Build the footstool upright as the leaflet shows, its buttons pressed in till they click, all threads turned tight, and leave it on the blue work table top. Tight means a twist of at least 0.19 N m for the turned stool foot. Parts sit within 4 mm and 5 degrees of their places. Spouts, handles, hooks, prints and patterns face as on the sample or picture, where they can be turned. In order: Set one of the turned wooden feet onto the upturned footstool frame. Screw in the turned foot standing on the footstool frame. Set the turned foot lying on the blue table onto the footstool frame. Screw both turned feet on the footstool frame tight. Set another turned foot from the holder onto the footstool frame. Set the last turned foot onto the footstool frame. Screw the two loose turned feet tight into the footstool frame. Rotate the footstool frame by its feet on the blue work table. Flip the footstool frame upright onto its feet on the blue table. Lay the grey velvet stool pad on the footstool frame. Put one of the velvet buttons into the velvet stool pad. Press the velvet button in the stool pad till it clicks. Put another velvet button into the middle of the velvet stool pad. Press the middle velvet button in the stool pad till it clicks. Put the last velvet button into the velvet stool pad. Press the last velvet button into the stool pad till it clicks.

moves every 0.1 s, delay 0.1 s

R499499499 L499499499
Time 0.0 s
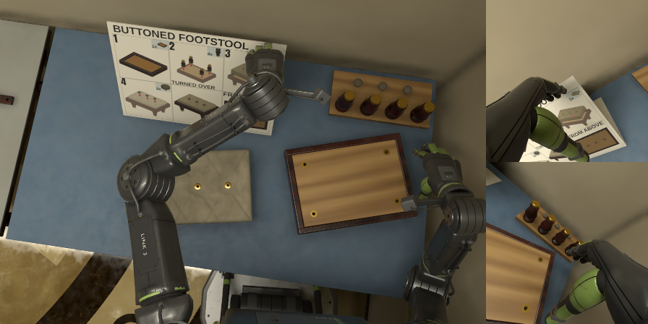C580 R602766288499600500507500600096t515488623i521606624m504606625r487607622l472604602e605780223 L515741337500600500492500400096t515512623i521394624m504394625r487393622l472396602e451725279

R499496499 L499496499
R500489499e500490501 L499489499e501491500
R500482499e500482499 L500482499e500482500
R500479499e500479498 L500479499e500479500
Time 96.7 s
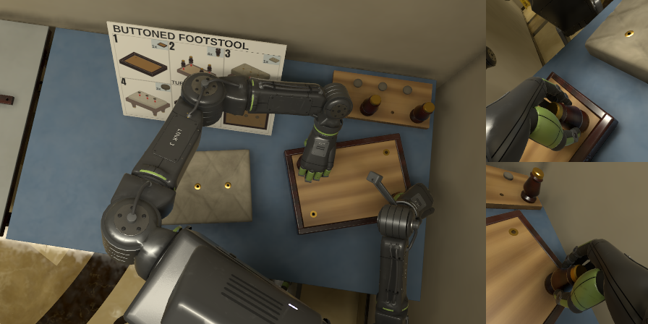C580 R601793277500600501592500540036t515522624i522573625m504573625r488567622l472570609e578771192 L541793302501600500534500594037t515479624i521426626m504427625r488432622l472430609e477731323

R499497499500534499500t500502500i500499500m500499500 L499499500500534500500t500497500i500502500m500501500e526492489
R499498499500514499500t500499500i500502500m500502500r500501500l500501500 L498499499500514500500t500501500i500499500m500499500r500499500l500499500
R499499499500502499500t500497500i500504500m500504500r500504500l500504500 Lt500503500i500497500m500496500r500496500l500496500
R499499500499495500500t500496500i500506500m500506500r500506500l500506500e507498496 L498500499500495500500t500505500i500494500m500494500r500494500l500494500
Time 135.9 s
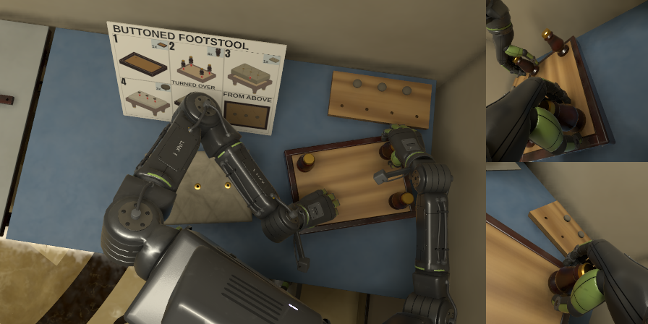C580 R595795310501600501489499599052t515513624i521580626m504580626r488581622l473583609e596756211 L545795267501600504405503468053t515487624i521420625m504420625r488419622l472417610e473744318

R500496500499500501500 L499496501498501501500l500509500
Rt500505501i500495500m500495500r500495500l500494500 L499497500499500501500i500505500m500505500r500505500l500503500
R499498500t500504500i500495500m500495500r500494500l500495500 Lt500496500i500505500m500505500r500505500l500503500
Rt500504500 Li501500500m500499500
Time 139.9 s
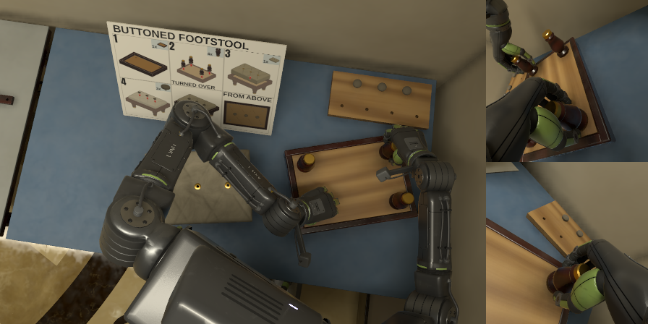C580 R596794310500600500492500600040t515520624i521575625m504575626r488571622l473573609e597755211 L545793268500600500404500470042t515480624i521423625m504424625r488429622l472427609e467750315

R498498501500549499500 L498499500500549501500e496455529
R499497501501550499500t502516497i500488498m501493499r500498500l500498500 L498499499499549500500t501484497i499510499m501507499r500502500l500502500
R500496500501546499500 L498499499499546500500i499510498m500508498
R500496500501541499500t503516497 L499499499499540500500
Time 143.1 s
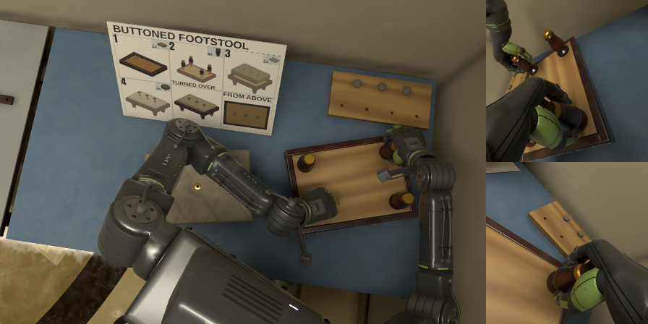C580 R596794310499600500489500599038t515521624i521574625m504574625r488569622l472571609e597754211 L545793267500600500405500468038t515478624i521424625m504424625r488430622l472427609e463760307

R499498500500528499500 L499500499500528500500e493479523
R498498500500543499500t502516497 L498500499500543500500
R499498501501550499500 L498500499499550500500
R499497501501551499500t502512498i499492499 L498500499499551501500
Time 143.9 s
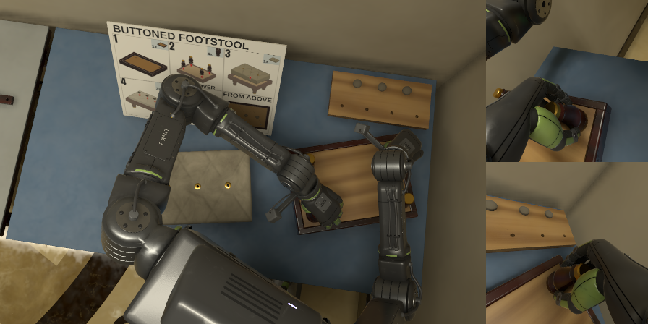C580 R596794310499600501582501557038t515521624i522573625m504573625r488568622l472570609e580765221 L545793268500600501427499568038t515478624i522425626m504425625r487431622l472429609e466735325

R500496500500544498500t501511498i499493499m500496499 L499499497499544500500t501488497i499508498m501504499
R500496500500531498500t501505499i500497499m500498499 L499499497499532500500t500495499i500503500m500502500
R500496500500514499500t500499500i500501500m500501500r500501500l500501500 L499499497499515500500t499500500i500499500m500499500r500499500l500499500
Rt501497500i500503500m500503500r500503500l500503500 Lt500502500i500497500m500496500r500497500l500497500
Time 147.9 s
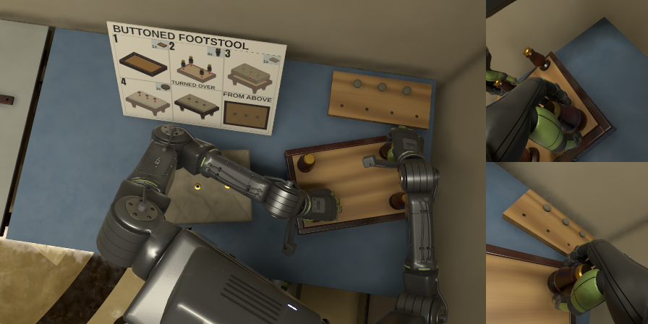C580 R595794310500600499513501599045t515517624i521577626m504577625r488577621l472579609e595757211 L545794267499600499400499492046t515484625i521422626m504422626r488423622l473421609e456765303

Rt500504500i500495500l500496500 L498499500501490500500t500496500i500501500
Rt500501500i500499500m500501500r500494500l500494500 L498499500501499500500t500499500i500502500m500501500r500504500l500504500
R498499499500509500500t501507499i500497499m500500499 L498499500501510500500t500497499i500504499m500503499r500502500l500503500
R498499499500528500500t501514497i500494498m500498499 L498499500500529500500t501490498i500508499m500505499
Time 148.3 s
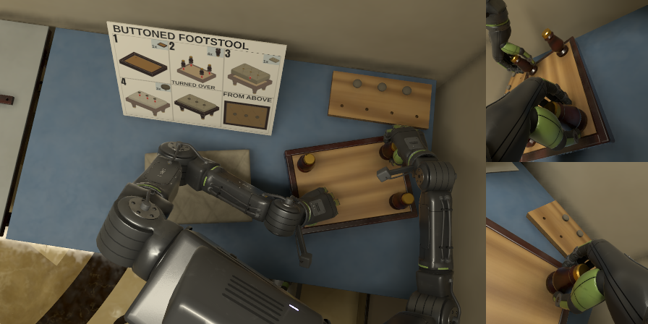C580 R596794311500600500490500600041t515518624i521574626m504574625r488572621l472574609e597754212 L545793267500600500405500468042t515480625i521423626m504423626r488428622l473425609e458769296

R498498500500544499500t502517496i500491498m500496499 L498500500499544500500t501484496i500511498m500506498
R499497501501552499500t502514497m500495499 L498499500499552500500
R499496502501555499500t502515497i499489498m500493499r500499500l500498500 L498499499499555500500t501485497i499511498m501506499r500502500l500502500
R500496502501555499500 L499499499499555500500
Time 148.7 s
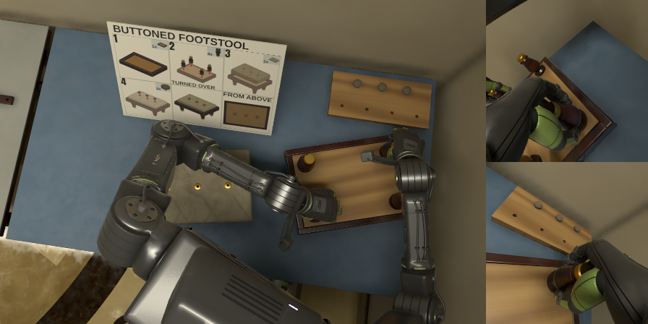C580 R596794310499600499544501590038t514522624i522574625m504575625r488569621l472572609e590761213 L545794268499600501403499524038t515478624i521425626m503424625r488429622l473427609e456759309

R501495501501554498500e467506537 L499499499499554500500
R501495500501556498500e468499543 L499499499499554500500
R501494500501553498500t501512498i500493499m500496499 L499498498498552500500t501488498i500508499m500504499
R500494500500534499500t500504500i500498500m500499500 L499498498498534500500t500496500i500503500m500501500
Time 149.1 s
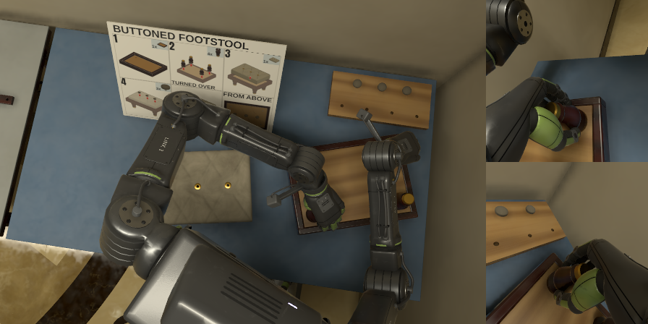C580 R596795310499600500595501530037t515521624i521573625m504573625r488569621l472570609e576765227 L545794268499600501450498586038t515478624i521425625m504425625r488431622l472429609e467745319

R499494500500514499500t500499500i500501500m500501500r500501500l500501500 L499498497499514499500t500501500i500499500m500499500r500499500l500499500
R499495500500502499500t501497500i500503500m500503500r500504500l500504500 Lt500502500i500496500m500496500r500496500l500496500
R499497499500495499500t501496500i500505500m500505500r500506500l500506500 L499499498500495500500t500504500i500494500m500494500r500494500l500494500
R499500499499477500500t501494500i500506500m500506499r500511500l501510500 L500500499500476500500t500505500m500496500r500489500l500489500
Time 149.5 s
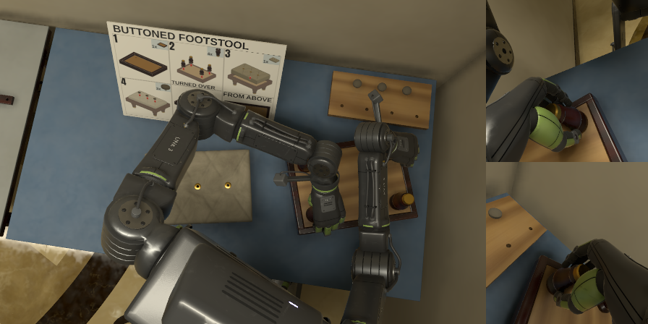C580 R596794311500600501600500500042t514519624i521575625m503576626r488570621l472571609e571763234 L545793268500600500479500598043t515482625i521425626m504424625r488430622l472428609e473743318

R499501499499458501500i500504500m500504500l501509500 L500500500501458500500t500505500l500492500
R499500498499449501500m501501500l500507500e533501461 L499499499501449500500l500494500e464524492
R498500498500446501500t500499500 L499499498500447499500t500501500l500498500e467534481
R498500498500445501500 L499500499500446499500
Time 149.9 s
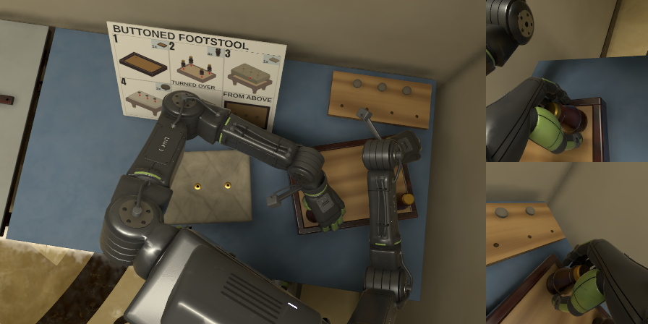C580 R596794311500600500587501549052t515513624i521580625m504581626r488580621l473582610e579765223 L545794268499600501433499574053t515487625i521420626m504420625r488420622l472418609e463748318

R499500498500445501500t500505500i500496500m500496500r500497500l500498500 L500499500501445500500t500495500i500504500m500504500r500504500l500503500
R500500499500445501500t500506500i500495500m500495500r500495500l500491500 L500498500501445500500t500494500i500505500m500505500r500505500l500504500
R500500499500447501500i500495500m500495500 L501498500501447499500i500505500m500505500r500505500l500504500
R500499499500462501500t500504500i500495500m500495500r500495500l500497500 L500499500501461500500t500495500i500501500m500500499r500505500l500504500
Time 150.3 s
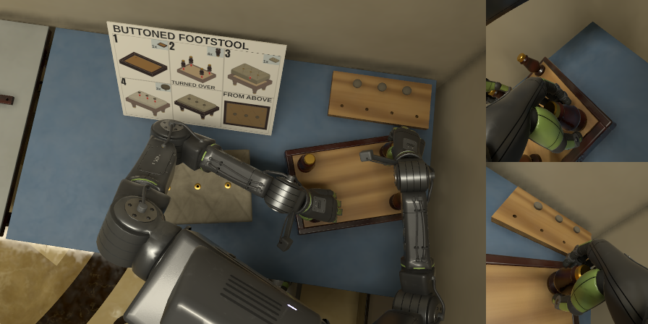C580 R595794310500600499525501597046t515516624i521577625m504577626r488578621l472580610e594759212 L545793267499600500400499504047t515484625i521422626m504422626r488422622l472419609e456763305

R500498500501482501500t500504500i500495500m500496500r500496500l500498500 L498499500501481500500t500496500m500499500r500504500l500504500
R499498500t500503500i500499500m500499500r499495500l500497500 L498500500501494500500t500500499i500502500m500501500r500505500l500506500
R499498500500499500500t501509498i499496499m500498499 L498500500t500496499i500505499m500503500
Rt501516496i499494498m500497498 Lt500490498i500508499m500505499
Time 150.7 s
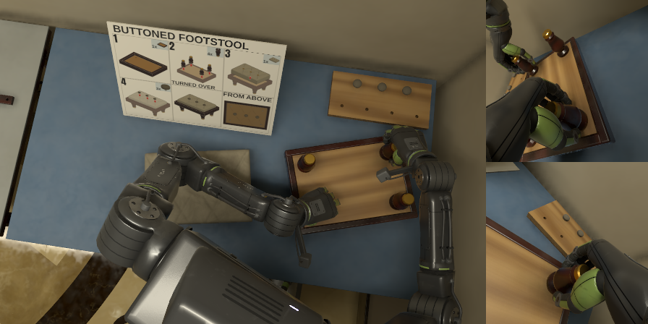C580 R596794310500600500490500599040t515519625i521573626m504574626r488572621l472574610e598754211 L545793267500600500405500468042t515480624i521423626m504422625r488428622l472425609e458769296

Rt501516496i499493498r500499500 Lt501485497i499511498m500506499
Rt501517497i500491499m500494499r500497500l500498500
Rt500516497 L498500500500501500500t501485497i499511498m501506499r500501500l500502500
R499498501500502500500 L498500500500503500500
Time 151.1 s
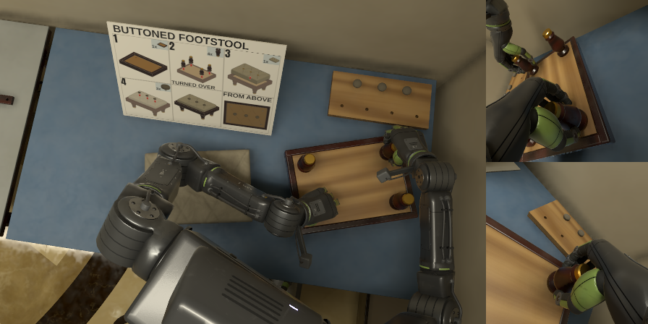C580 R596794310500600499490500599038t516521624i521573625m504574625r487570621l472572610e598754211 L545793267500600500405500468038t515478624i521425625m504424625r488430622l472427609e458769296

R498499501500517500500 L498500500500517501500
R498499501500536499500t500514497i499493498 L498501500499536501500
R498498501501548499500t501513498i499494499m500496499 L498501500499548500500
R499498501501554499500t502511498 L498501500499553500500
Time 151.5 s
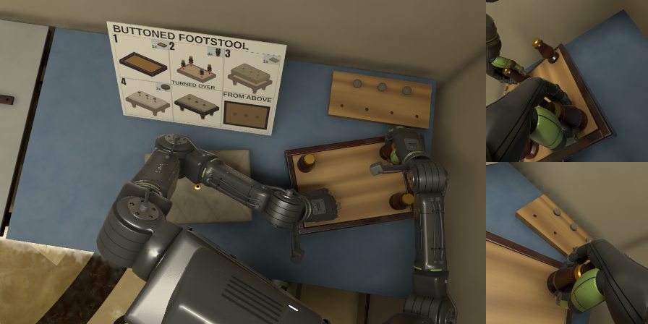C580 R596794310499600499515501599037t514521624i521572625m504573626r487568621l472570610e595757211 L545794267499600500400499494038t515477624i521425625m504424625r488431622l472429609e457765302

R500497501501556499500i500495499 L498500499499555500500
R500497500501555499500 L499500499499554500500
R500496500501555498500t502510499m501496499 L499500499499554500500
R500496500500556498500e467497544 L499500498499555500500e535482503
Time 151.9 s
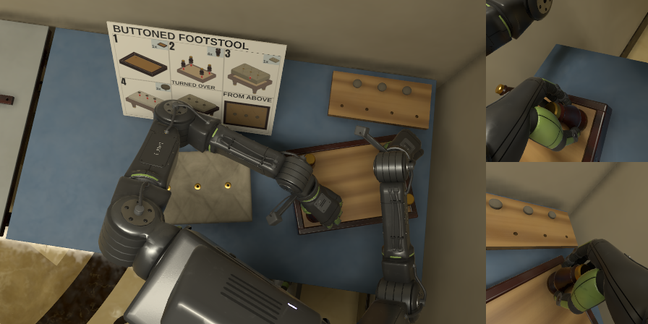C580 R596795311498600500580501559038t514520624i521573625m504573626r487568621l472570610e582764220 L545794268499600501425499566038t515478624i521425625m504425625r488431622l472429609e461750317

R500495500500547498500t501506499i500497499m500498499 L499500498498546500500t500492498i500506499m500503499
R499495499500526499500t500501500i500499500m499500500 L499500497498526500500t500499500i500501500m500501500
Rt500498500i500502500m499502500r500502500l500502500 L499500497500509500500t500501500i500497500m500497500r500498500l500498500
R499496499500501499500t501496500i500504500m500503500r500505500l500505500 L499500497500501500500t500503500i500495500m500495500r500495500l500495500
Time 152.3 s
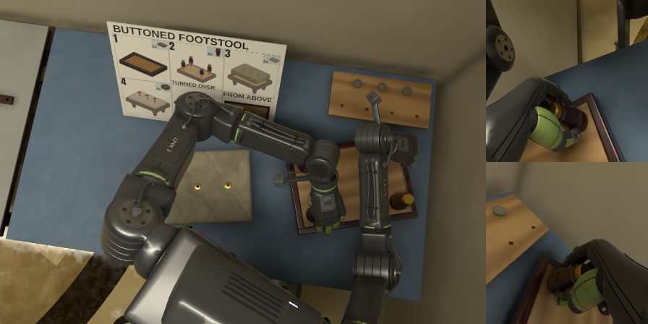C580 R596795311499600500600501502039t513520624i522574625m504575626r487568621l472570610e571763234 L545794268500600500476500597039t515480624i521426625m504425625r488431622l472429609e472745318

R499498499500489499500t501493500i500506500m500506500r500512500l500512500 L499500498500488500500t500506500i500493500m500493500r500489500l500489500
R499500499499467500500t501494500i499506500m501505499r500511500 L499500499501467500500t500506500i500497500m500497500r500490500l500490500
R499501498499451501500t501497500i499503500 L500500499501452500500i500499500e466514499
R498501498500447501500m500500499 L500499498500447500500t500502500e465527487
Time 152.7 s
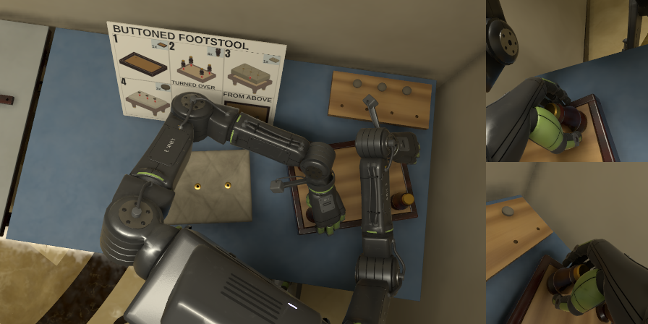C580 R596794311500600500598500522051t514514624i522580626m504580626r487578621l472581610e574764230 L545794268500600501457499590051t515485624i521420625m504419625r488421622l472419610e468746318

R498501498500446501500 L500499498500446500500
R499500498500445501500 L500499499500446500500t500499500e480534471
R500500498500445501500t500506500i500495500m500495500r500495500l500492500 L500499500501446499500t500494500i500505500m500505500r500505500l501504500
R500500498500447501500 L500499500501447499500
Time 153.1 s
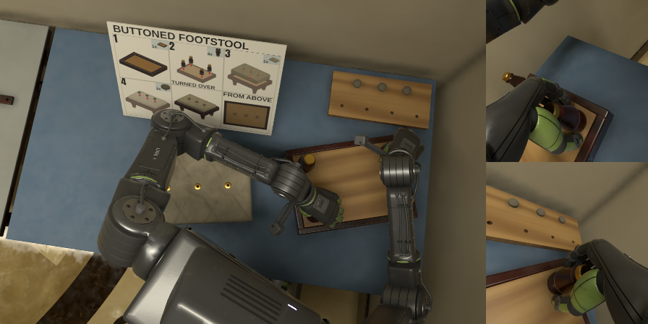C580 R595794310500600499553501585052t515513624i521581625m504580625r487580621l472582610e588762214 L545794267499600500406499534053t515487624i521420625m504420625r488419622l472417609e456758310

R500499499500453501500i500495500m500495500r500495500l500497499 L500498500501452500500i500505500m500505500r500505500l500504500
R500498500501471501500t500504500i500495500m500495500r500495500l501498499 L499499500501470500500t500496500i500499500m501500500r500505500l500504500
R500498500501489501500t500504500i500495500m500496500 L498499500501488500500t500496500i500499500m500499500r500504500l500504500
Rt500503500i500499500m500501500r500496500l500496500 Lm500499500l500504500
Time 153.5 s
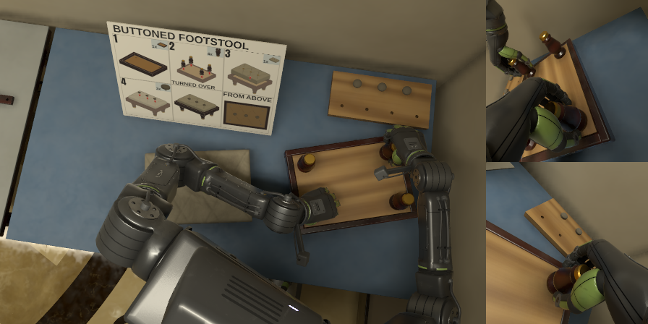C580 R596794310500600500492500600042t515518624i521575625m504575625r487575621l472576609e598754211 L546794267500600499404500470043t515481624i521424625m504423626r488425622l472422609e457770295

R499499500500506500500t500509498i500496499m500500499 L498499500500506500500i500503500m500502500r500502500l500503500
R498499500500524500500t501516496i500493498m501498499 L499500499500525501500t500492498i500507499m500505499
R498498501500542499500t501517496 L499500499500542501500t501486497i500511499m500506499
R498497502500552499500t502517496i500491498m500495499r500498500l500498500 L498499500500552500500t501486497
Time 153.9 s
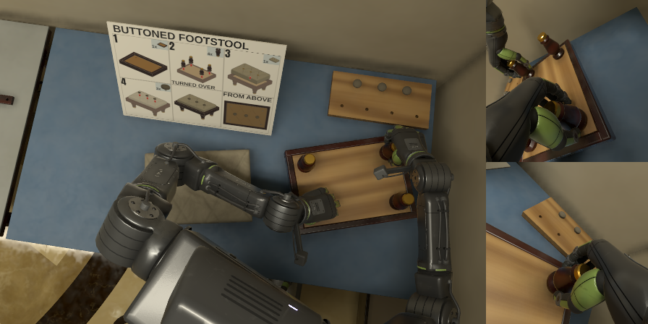C580 R596794310499600500504500600038t514521624i521573625m504574625r487571621l472573609e597755211 L545794267500600500401500483041t516478624i521423625m504423626r488428622l472426609e456768298

R499496502501555499500t503515497i499490498m500494499 L498499500499555500500t501485497i500510499m500506499r500502500l500502500
R500496501502555499500 L499499500498554500500t501484497m500507499
R500495501501555498500e467508536 L499499499498553500500r500502500l500502500
R500495501500555498500t503516497e468501542 L499499499499553500500
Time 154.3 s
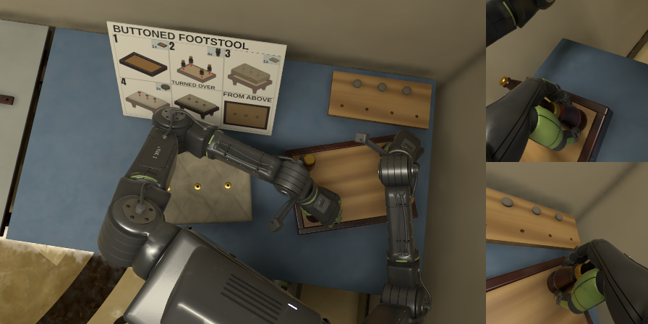C580 R596795310499600500573501568037t514521624i521573625m504574625r487569621l472571609e584764218 L545794268499600501418499557038t516478624i521425626m503424625r488430622l472428609e459754314

R500495501501555498500t502514498i500492499m500496500e468495545 L499498498499554500500t500486497i499508499m501505499
R500494500501538498500t501506499i500497499m500498499 L499498498498538499500t500494499i500503500m500502500
R499494500500517499500t500499500i500501500m500501500r500501500l500501500 L499498497499518499500t500501500i500499500m500499500r500499500l500499500
Rt500497500i500502500m500502500r500503500l500503500 Lt500502500i500497500m500497500r500496500l500496500
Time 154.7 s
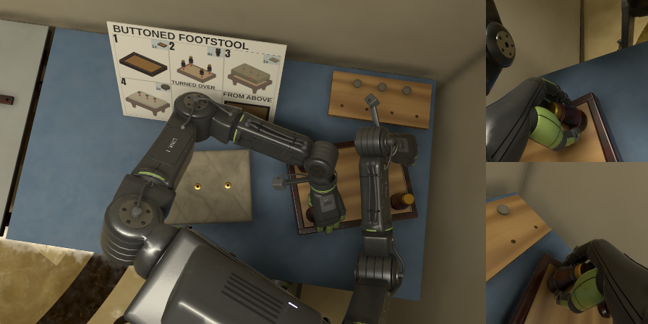C580 R596795310499600500600501504038t514521624i521574625m504574626r487569621l472571609e572763233 L545794268500600500474500597039t516479624i521425626m503425626r488431622l472429609e472745317

R500495499500498499500t501495500i500504500m500504500r500505500l500505500 L499499497500498500500t500504500i500495500m500495500r500494500l500494500
R499498499500480500500t501493500i500506500m500505500r500511500l500511500 L499500498500480500500t499506500i500495500m500495500r500489500l500489500
R499501499499459501500t501495500i500504500 L499500500500459500500t499506500l500492500
R498501498499448501500m500502500 L499500500500448500500t499504500m501499500
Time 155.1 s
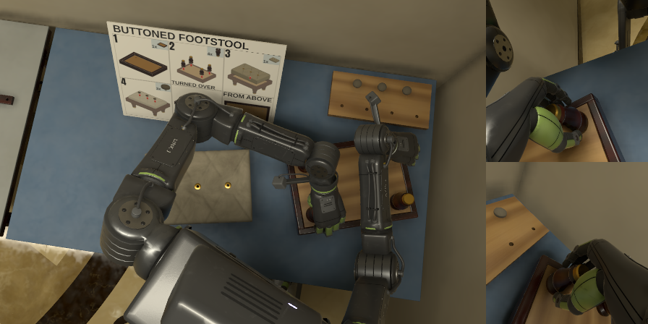C580 R596794311500600501599500512047t515516624i521578625m504579626r487574621l472576609e573763232 L545794267500600501467499595049t516484624i521421626m503420626r488424622l472422610e471746317

R498500498500447500500e534496462 L500499499500447500500t499501500e470521490
R499501498500446501500 L500499498501446500500
R499501498499444501500t500504500i500498500m500497500r500498500l500497500 L500499499501445500500t500496500i500502500m500503500r500502500l500501500
R499499498500445501500t500506500i500495500m500495500r500495500l500494500 L500499499501445499500t500494500i500505500m500506500r500505500l500509500
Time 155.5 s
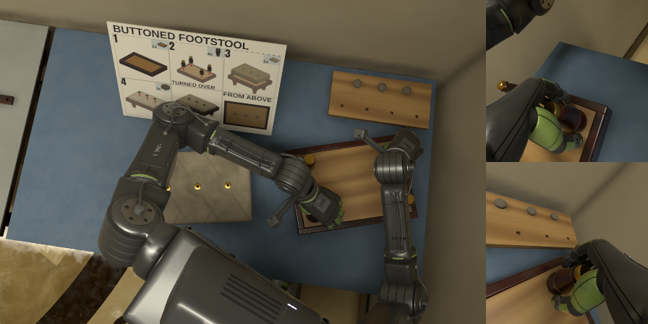C580 R595794310500600499563501577052t515513624i521580625m504581626r487581621l472582609e587762216 L545794267499600500411499545053t515487624i521419626m504419626r488419622l472418610e458754314

R500499499500448501500t500506500m500495500 L500499499501447499500i500506500l500503500
R500499499500460501500t500504500i500495500m500495500r500495500l500494500 L499498500501459500500t500495500i500506500m500503500r500505500l500503500
R500498500501479501500t500504500i500495500m500495500r500495500 L498499500500478500500t500496500i500501499m500500499r500505500l500503500
R499499500t500503500i500499500m500499500r500495500l501496500 Lt500496500l500503500
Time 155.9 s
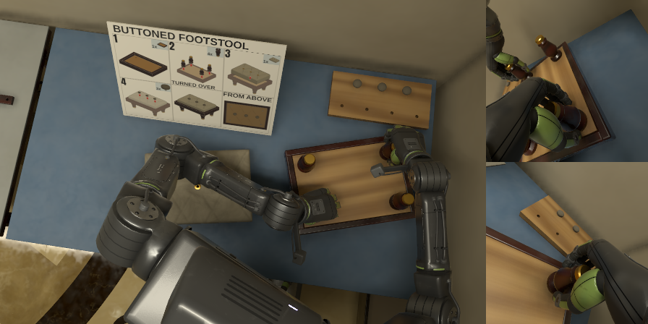C580 R596794310501600499496501600042t515519624i521575625m504575626r487576621l472576609e598754211 L546794267500600500403500475044t515482624i522424626m504423626r488424622l472422610e458767298

R499499500500500501500t500509498i500496499m500499499 L498500500501500501500t500497499i499505499m500503499r500506500l500506500
R499499500500513500500t500516497i499494499m501498499 L498499500501513501500t500492498i499509499m500505499
R499499500500532500500t501517497i499493499m501497499 L499500500500533500500t501486497i499512499m500507499
R498498501501546499500t501517497i499491499m500494499r500498500l500498500 L498500500499547500500t501486497
